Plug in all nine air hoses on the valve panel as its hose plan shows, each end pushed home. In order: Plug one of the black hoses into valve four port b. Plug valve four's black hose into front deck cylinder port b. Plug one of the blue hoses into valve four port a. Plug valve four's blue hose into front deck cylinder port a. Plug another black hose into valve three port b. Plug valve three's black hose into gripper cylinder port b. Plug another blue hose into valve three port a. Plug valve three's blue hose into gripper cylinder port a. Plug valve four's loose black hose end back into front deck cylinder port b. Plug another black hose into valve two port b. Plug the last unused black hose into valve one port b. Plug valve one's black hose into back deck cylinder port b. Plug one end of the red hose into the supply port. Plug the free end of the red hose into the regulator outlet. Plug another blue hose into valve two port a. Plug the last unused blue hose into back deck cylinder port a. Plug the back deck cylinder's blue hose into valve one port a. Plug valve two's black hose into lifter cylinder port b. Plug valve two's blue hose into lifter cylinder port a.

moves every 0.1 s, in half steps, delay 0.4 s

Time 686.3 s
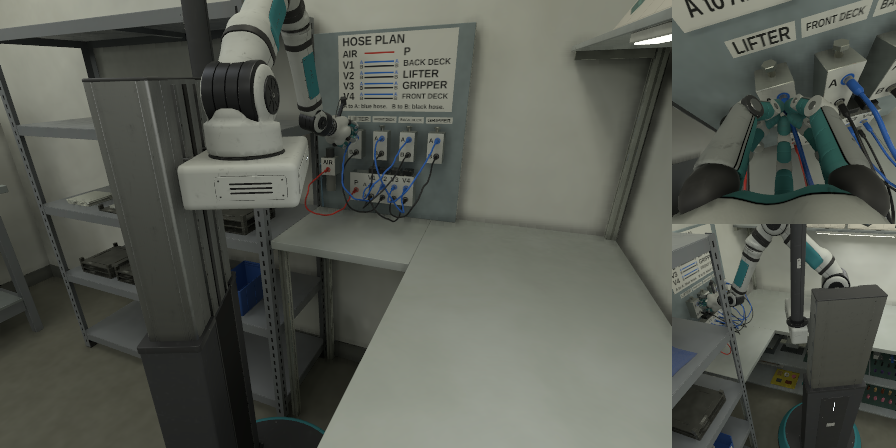C522 R512550593549532581521586453009t500487647i513496646m507509646r493510647l488496647e470444489

hold
Rt500498500i501500500m491500496r513497492l499499499
R500496497t500495500i504499501m494504497r511501493l495498500
R500494500t500492500i508498500m497508497r508505493l492497500
R498494499t500490500i510497500m500512498r505508494l490497500
R498494499t500489500i511496500m503515498r502511494l489497500
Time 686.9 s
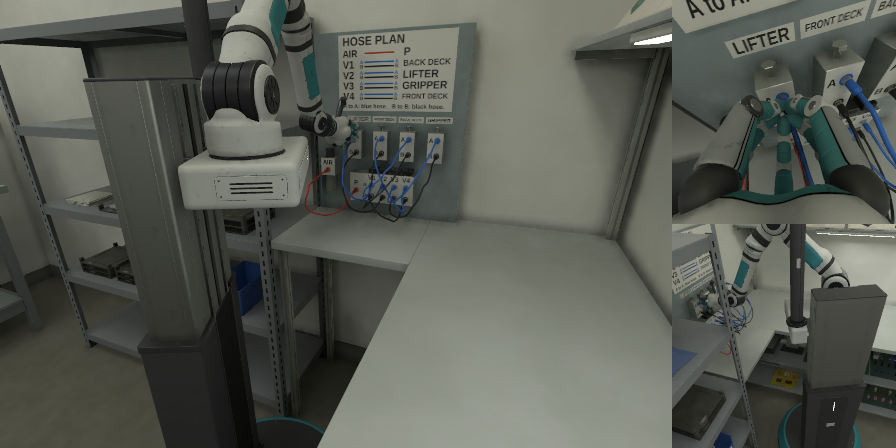C522 R512550593549531581522586454009t500487647i513496646m507509646r492510647l488496647e470444488

R498494496t500490500i511496500m505516499r499512496l490497500
R498494496m506515500r497510498
R498494496m506512501r495508501
R498492499m505502503r494506503l498499500
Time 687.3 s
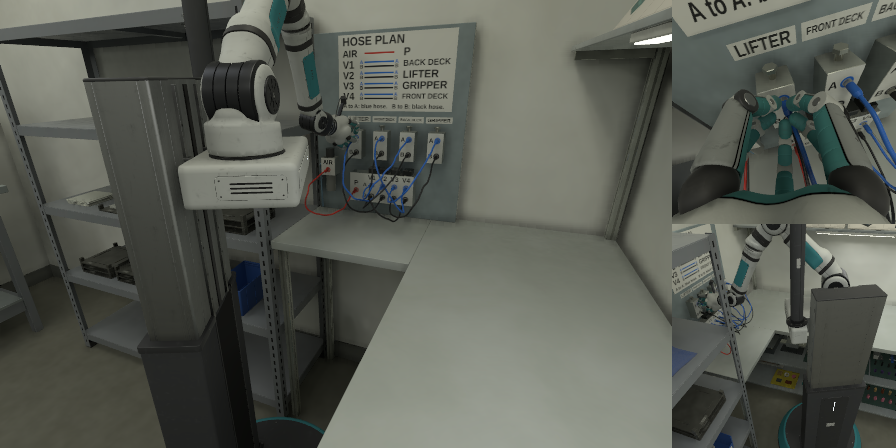C522 R512549594549531581522586454023t500478647i520494646m509516644r492517643l480493646e470444488

R497492500m503495503r494504504
R497492500m502493502r495498504
Rr496495504
R500496497
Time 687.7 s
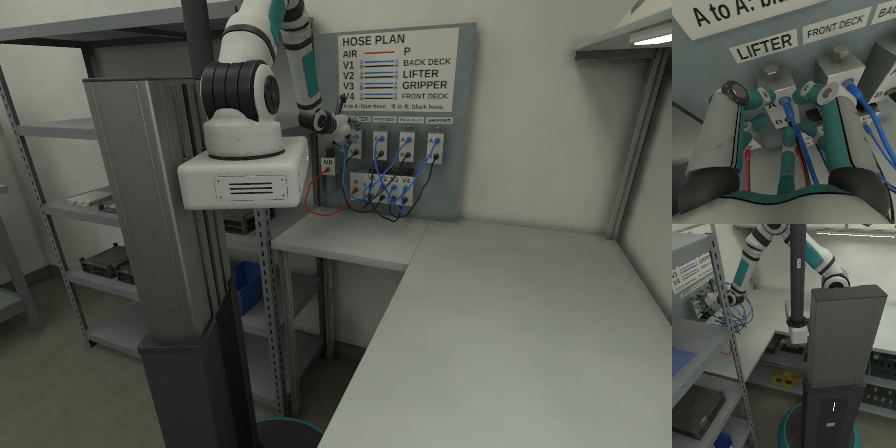C522 R512548593549531581522586454047t500470647i529491646m515532644r489528641l472491647e469443488

hold
hold
hold
hold
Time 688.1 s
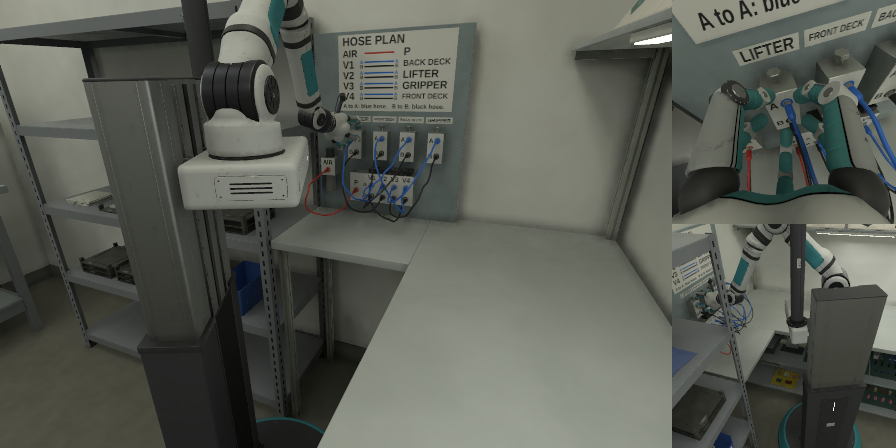C522 R512547594550531581522586453046t500470647i529490646m518526646r482527646l471491647e469443487

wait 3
R488484486500498500500t500496500i503499500m502502500r498503500l496499500
R476468472t500493500i506498500m504505500r496506500l493498500
R461450461496498495500t500490500i509497500m506508500r494508500l490497500
R452438457488498489500t500489500i511496500m507509500r493509500l489496500
R448432456480502483500t500489500i511496500m507510500r493509500l489496500
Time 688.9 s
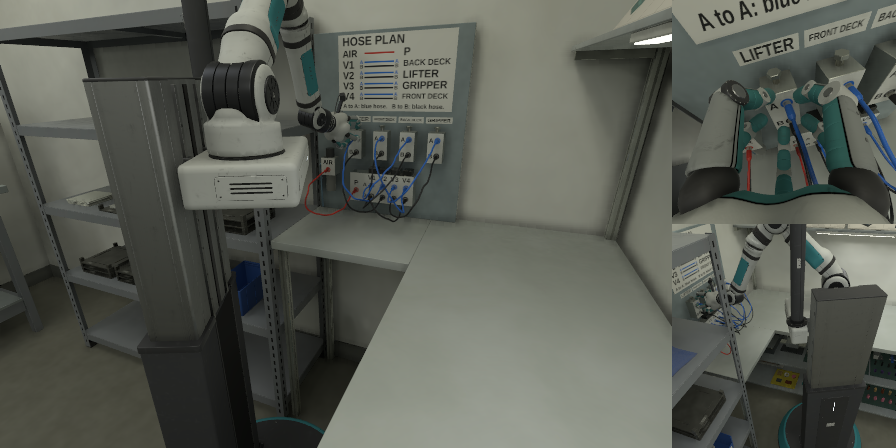C522 R511547594549531581522586453045t500470647i530490646m518525646r482525647l471491647e469441486

R448430459476504479500t500489500i512496500m507510500r493510500l489496500
R450432463473502483500t500489500i511497500m507509500r493510500l489497500
R456438465471502489500
R461448461470500493500r497504500
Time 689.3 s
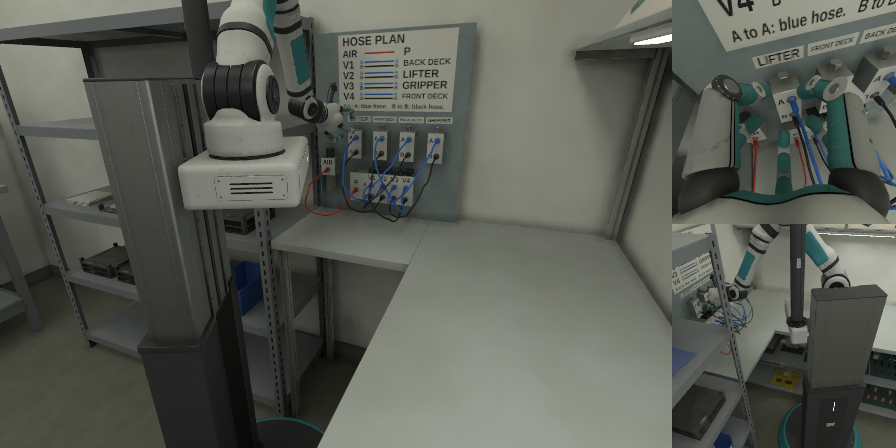C522 R503536585550533580528581449067t500458647i539487646m524533646r476533647l461487647e462431473

R465456459471496496500i502499500
R472468454470494500500
R479482447468494503500
R488500439467492508500
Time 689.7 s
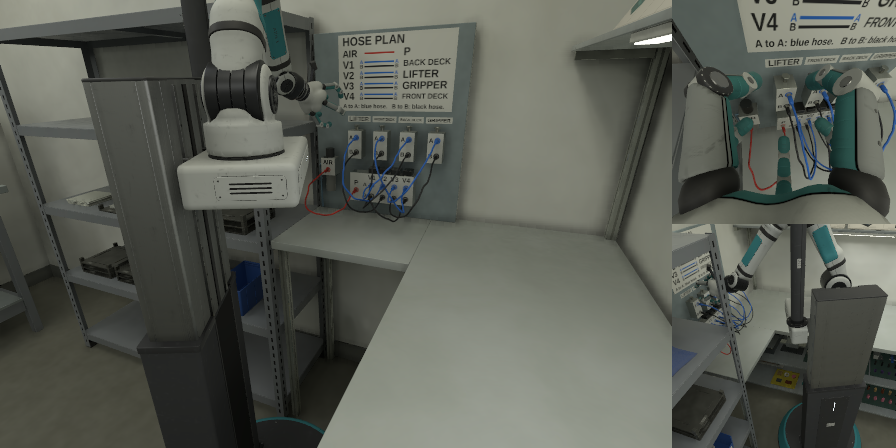C522 R492522577556542572536565433091t500446647i551484646m531543646r468543647l449484647e457423457

R495514434467490511500
R498518439474492511500
R499518452480492510500
R501514466485494506500
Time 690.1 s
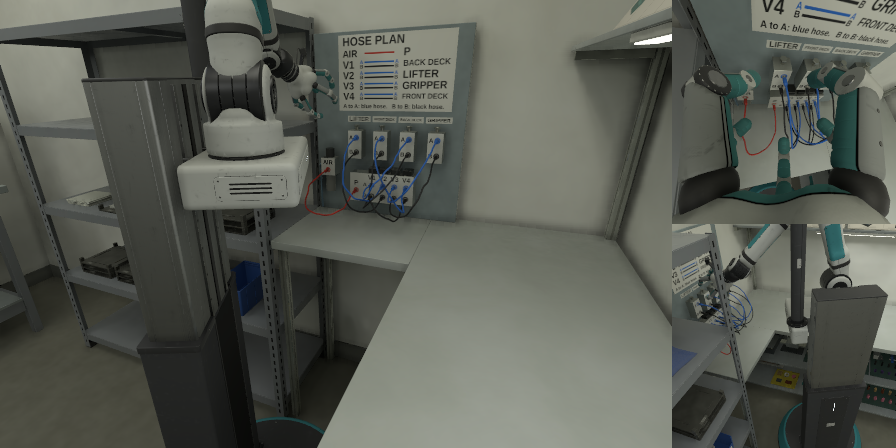C522 R487517567553555564539551423093t500445647i552483646m532544646r468544647l448484647e456420446

R501508478492496504500
R501504486495498504500
hold
R501500496
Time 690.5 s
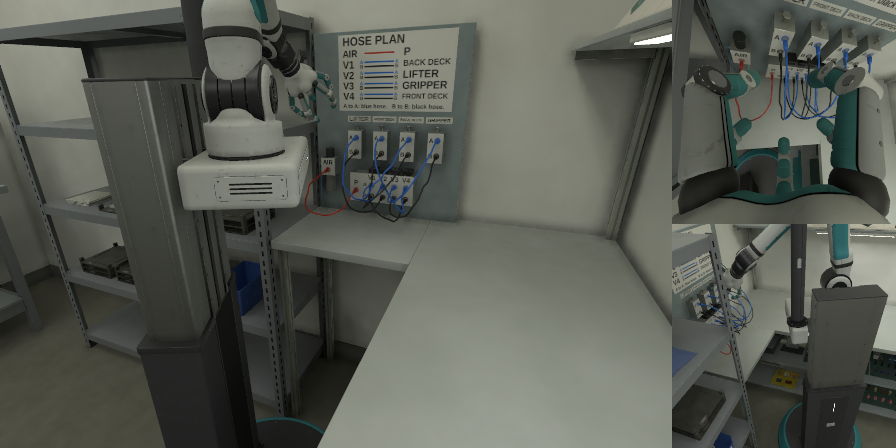C522 R486521554544572554542537417093t500445647i552483646m532544646r468544647l448484647e457418435

hold
hold
hold
hold
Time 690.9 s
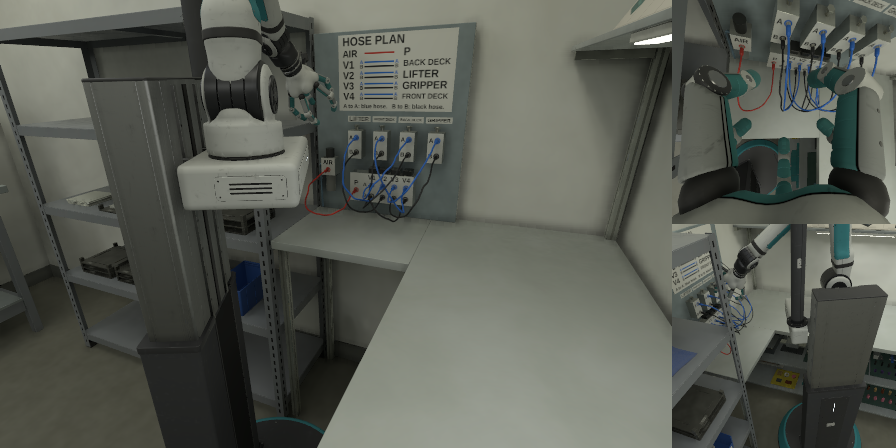C522 R486522551542574552543535416093t500445647i552483646m532544646r468544647l448484647e457418434

hold
hold
hold
hold
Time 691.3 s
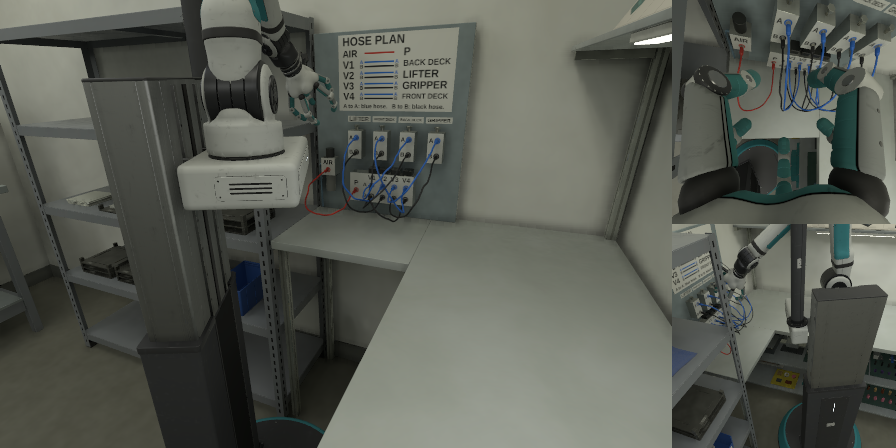C522 R486522551542574552543535416093t500445647i552483646m532544646r468544647l448484647e457418434

hold
hold
hold
hold
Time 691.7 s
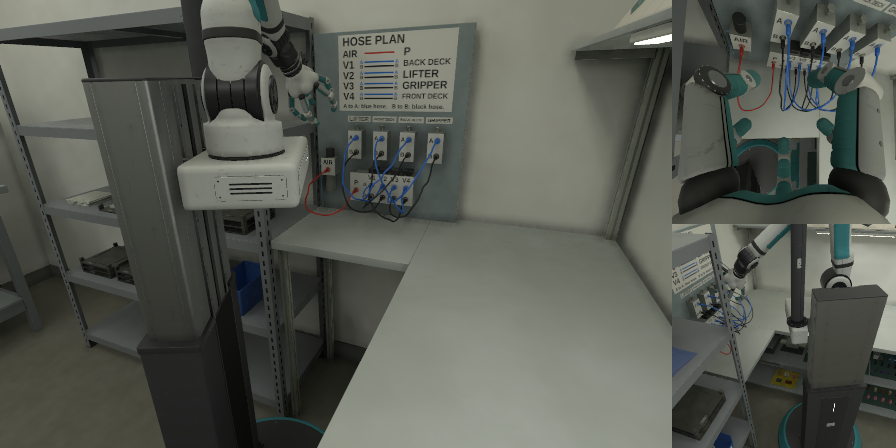C522 R486522551542574552543535416093t500445647i552483646m532544646r468544647l448484647e457418434

done
